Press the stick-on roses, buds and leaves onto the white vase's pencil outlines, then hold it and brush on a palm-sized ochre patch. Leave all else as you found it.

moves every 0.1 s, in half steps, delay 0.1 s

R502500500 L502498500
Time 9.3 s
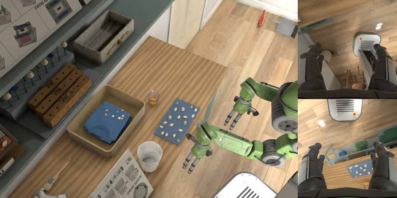C552 R630858500500600500426500433126t518426647i518574647m482574647r482426647e706811493 L573864441500600500575500567126t518574647i518426647m482426647r482574647e647817425

R496498518508492502500
R487496544522480506500
R473492574538466507500
R466486597552454507500
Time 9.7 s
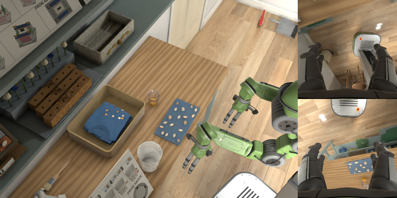C552 R627858508496599513435508425126t518426647i518574647m482574647r482426647e705811493 L573864441500600500574500567126t518574647i518426647m482426647r482574647e647817425

R460472605560448505500
R460462605562446501500
R460450599564446495500
R460442591566448491500
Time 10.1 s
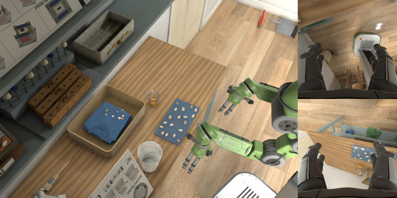C552 R619851531485586549465541416126t518426647i518574647m482574647r482426647e704812493 L573864441500600500574500567126t518574647i518426647m482426647r482574647e647817425

R457434581566448489500
R457428571566450485500
R459420561568454481500
R459416549568456477500
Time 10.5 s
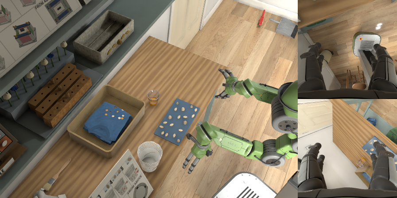C552 R611838545472564572495573432126t518426647i518574647m482574647r482426647e703812493 L573864441500600500574500567126t518574647i518426647m482426647r482574647e647817425

R459414537568458475500e500496500
R456412527570462473500e500494500
R456412515569464471500
R458414505569466469500
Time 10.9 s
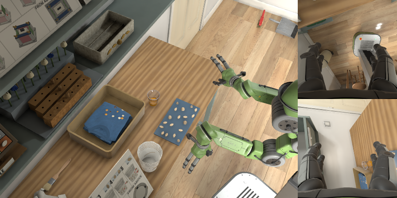C552 R601820553459533585525594476126t518426647i518574647m482574647r482426647e703812493 L573864441500600500574500567126t518574647i518426647m482426647r482574647e647816425

R458416495569468469500
R458420487569472467500
R458424477571474467500
R459428469571476465500
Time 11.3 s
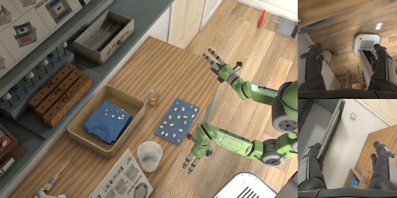C552 R590800550443499582548581534126t518426647i518574647m482574647r482426647e702811493 L573864441500600500574500567126t518574647i518426647m482426647r482574647e647817425

R459436461571478465500
R459442455571480467500
R461450447571482467500
R461458441571484467500
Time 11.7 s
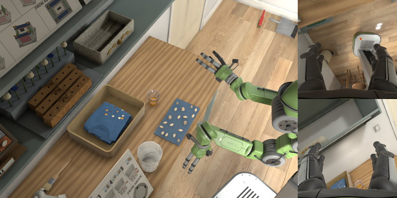C552 R581788541430477568557540572126t518426647i518574647m482574647r482426647e702811493 L573864441500600500574500567126t518574647i518426647m482426647r482574647e647817425

R463466437571486467500
R463474435573486467500
R465484433573488467500
R467494431573488467500
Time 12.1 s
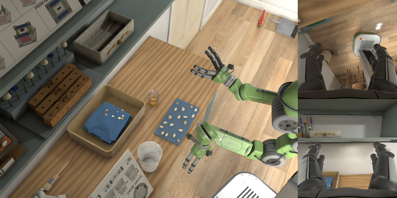C552 R572782527418467546553484583126t518426647i518574647m482574647r482426647e701811493 L573864441500600500574500567126t518574647i518426647m482426647r482574647e647817425

R471504429573488469500
R473512428575488469500
R475520430575488471500
R477528432575490471500
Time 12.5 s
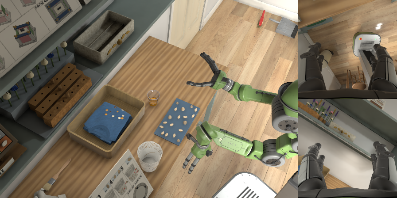C552 R566785512408468522538433564126t518426647i518574647m482574647r482426647e700812493 L573864441500600500574500567126t518574647i518426647m482426647r482574647e647817425

R479536436576490473500
R483544438576488473500
R487552444574488473500
R489556450576488473500
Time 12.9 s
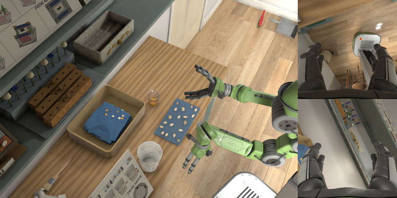C552 R562793500402479503521406528126t518426647i518574647m482574647r482426647e699815493 L573864441500600500574500567126t518574647i518426647m482426647r482574647e647817425

R493562456576486473500
R497568460576486473500
R501574468576484473500
R506576476574484473500
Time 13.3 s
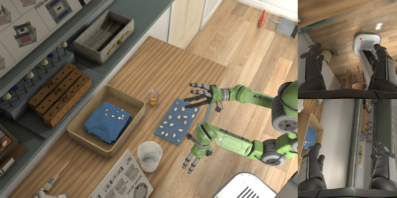C552 R560807491401501489502403475126t518426647i518574647m482574647r482426647e698820493 L573864441500600500574500567126t518574647i518426647m482426647r482574647e647817425

R512578484574482473500
R516582492574482473500
R520582500573480471500
R524582508571480471500
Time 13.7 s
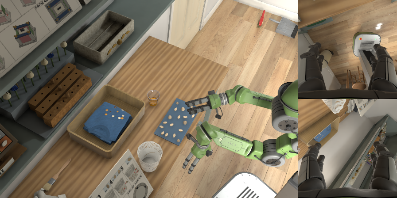C552 R562827489406530484491434425126t518426647i518574647m482574647r482426647e697821493 L573864441500600500574500567126t518574647i518426647m482426647r482574647e647817425

R530580517571478469500
R534580525571476467500
R539572531569476467500
R541568537567476465500
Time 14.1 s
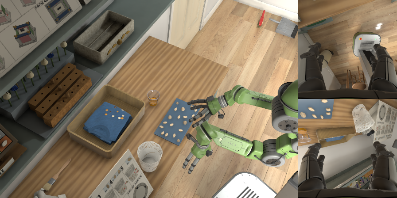C552 R568842493416554490495475403126t518426647i518574647m482574647r482426647e697820493 L573864441500600500574500567126t518574647i518426647m482426647r482574647e647817425

R539556535557480469500
R531538529542486477500
R518520516524492488500
R508508506
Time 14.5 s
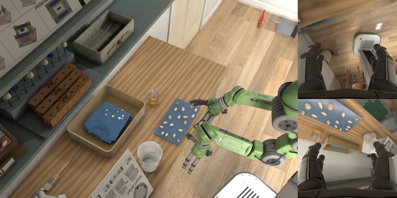C552 R575853500429570503507512401126t518426647i518574647m482574647r482426647e696820493 L573864441500600500574500567126t518574647i518426647m482426647r482574647e647817425

hold
R502498500
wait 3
R504496498
hold
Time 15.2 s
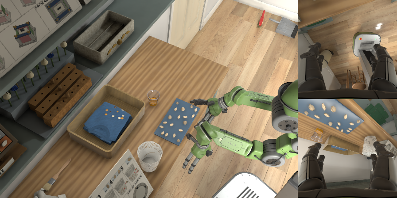C552 R575853500429570504507513401126t518426647i518574647m482574647r482426647e696820493 L573864441500600500574500567126t518574647i518426647m482426647r482574647e647817425

hold
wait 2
Le498510500
Re500494500 Le496518500
hold
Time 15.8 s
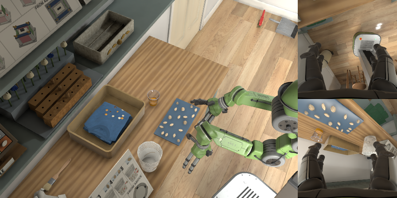C552 R576853500429570504507513401126t518426647i518574647m482574647r482426647e696820493 L573864440500600500574500567126t518574647i518426647m482426647r482574647e646818425

hold
hold
hold
B500500501
B504500507
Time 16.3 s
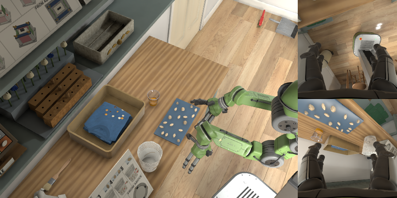C552 R576853500429570504507513401126t518426647i518574647m482574647r482426647e696819493 L573864441500600500574500567126t518574647i518426647m482426647r482574647e646819425

B511501519
B520502535
B528504549
B534505560
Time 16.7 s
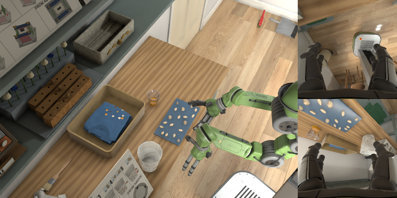C552 R569852495429570499514513402126t518426647i518574647m482574647r482426647e687819498 L570863436500600500570500572126t518574647i518426647m482426647r482574647e643819426

B539506568
R496502502500500498500 B543506575
B545506579
B545507579
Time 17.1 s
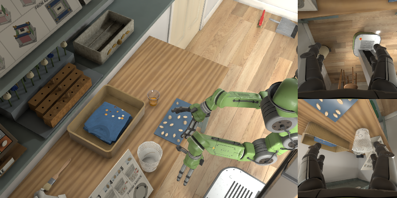C552 R550853484430571487530513406126t518426647i518574647m482574647r482426647e669819506 L561864426500600500557500582126t518574647i518426647m482426647r482574647e636819427

L502500499 B543507576
B540506571
B534505562
B528504551
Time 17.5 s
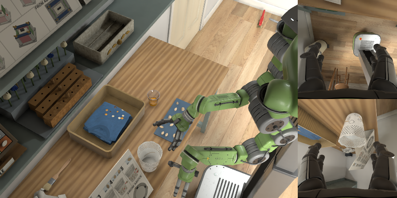C552 R530853464435571472550512414126t518426647i518574647m482574647r482426647e642819511 L554864410500600500538500593126t518574647i518426647m482426647r482574647e627819427

B522503538
B514501525
hold
hold
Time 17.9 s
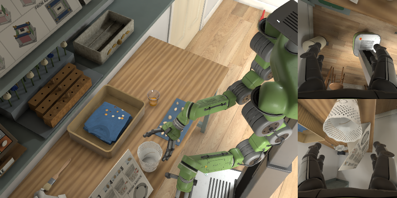C552 R522853451439571465560513421126t518426647i518574647m482574647r482426647e627819511 L552864400500600500526500597126t518574647i518426647m482426647r482574647e623819427

hold
hold
hold
R497502501
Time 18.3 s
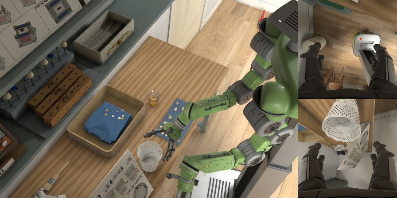C552 R523853451439571465560513421126t518426647i518574647m482574647r482426647e627819511 L553864400500600500526500597126t518574647i518426647m482426647r482574647e622819426

hold
hold
hold
hold
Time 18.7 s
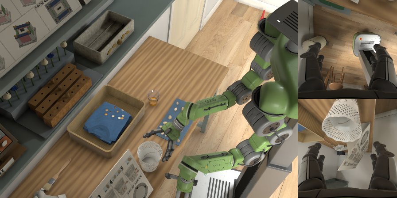C552 R522853451439571465560513421126t518426647i518574647m482574647r482426647e627819511 L552864400500600500526500596126t518574647i518426647m482426647r482574647e622819426

E497501
E479506
E453515
E429522
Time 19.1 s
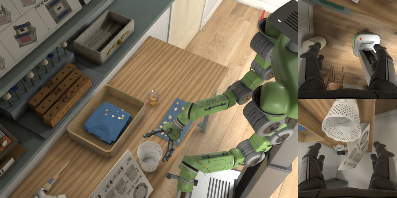C552 R522853451439571465560513421126t518426647i518574647m482574647r482426647e627819511 L552864400500600500526500597126t518574647i518426647m482426647r482574647e622819426

E424524
E442518
hold
hold
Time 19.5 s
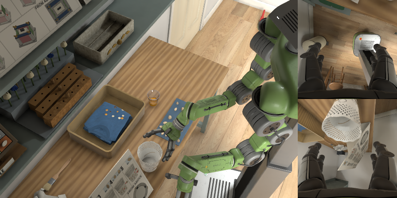C552 R522853451439571465560513421126t518426647i518574647m482574647r482426647e627819511 L552864400500600500526500597126t518574647i518426647m482426647r482574647e622819426

hold
hold
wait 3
Rt500497498i500504498m500504498r500496498
Rt500488493i500512494m500512494r500488494
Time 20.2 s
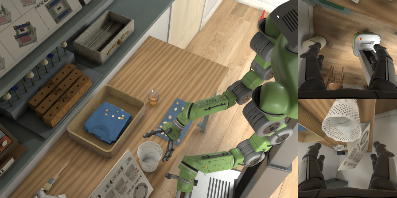C552 R522853451439571465560513421126t518426647i518574647m482574647r482426647e627819511 L552864400500600500526500597126t518574647i518426647m482426647r482574647e622819426

Rt500479486i500522487m500522487r500478487
Rt500478483i500524484m500524484r500476484
Rt500484487i500518487m500518487r500482487
hold
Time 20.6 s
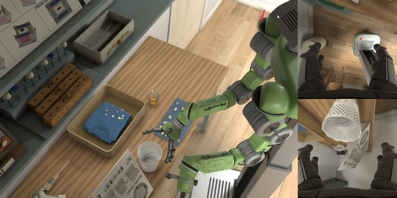C552 R522853451439571465560513421126t518406634i518593636m482593636r482407636e627819511 L552864400500600500526500597126t518574647i518426647m482426647r482574647e622819426

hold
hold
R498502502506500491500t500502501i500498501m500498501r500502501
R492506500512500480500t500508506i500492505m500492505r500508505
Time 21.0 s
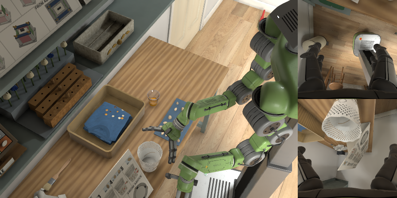C552 R522853451439571465560513421126t518399627i518602629m482602629r482398629e627819511 L552864400500600500526500597126t518574647i518426647m482426647r482574647e622819426

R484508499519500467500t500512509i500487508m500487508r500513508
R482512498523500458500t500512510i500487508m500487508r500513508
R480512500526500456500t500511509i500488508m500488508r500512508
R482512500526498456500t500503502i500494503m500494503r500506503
